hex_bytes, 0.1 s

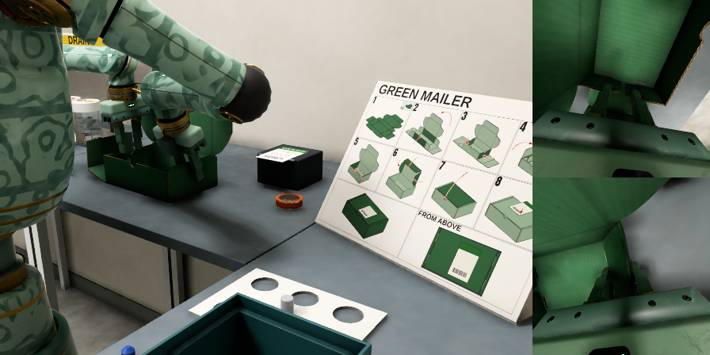R -173 345 1135, 18 94 30, 78 5 -62, 36. L -340 315 1262, 4 100 5, -62 6 -78, 35. Base. Camera 392, 0 30 95, 100 1 0

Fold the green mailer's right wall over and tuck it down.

7F282380C7E88D87FDC91800800800800800800A9F800800800
